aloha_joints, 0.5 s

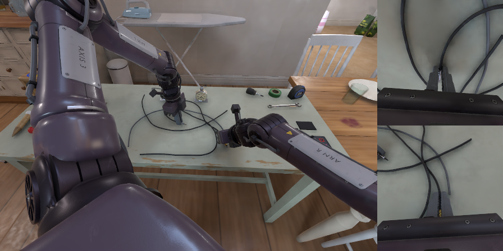R joints 86 -16 -106 60 -36 -5 -77, 514 301 16, 28 57 -77, 90 -44 0, 4. L joints -32 127 -11 95 -29 33 -126, 435 489 14, 7 -16 -98, 91 41 0, 7. Torso joints 615. Camera 106 61 548, 46 51 -72, 74 -67 0
[-0.564, 2.216, -0.195, 1.656, -0.514, 0.578, -2.199, 0.06, 1.496, -0.274, -1.857, 1.048, -0.630, -0.092, -1.348, 0.04, 0.615]

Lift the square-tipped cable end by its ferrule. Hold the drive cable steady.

[-0.537, 2.310, -0.190, 1.655, -0.550, 0.628, -2.224, 0.00, 1.515, -0.267, -1.843, 1.066, -0.651, -0.088, -1.337, 0.00, 0.615]
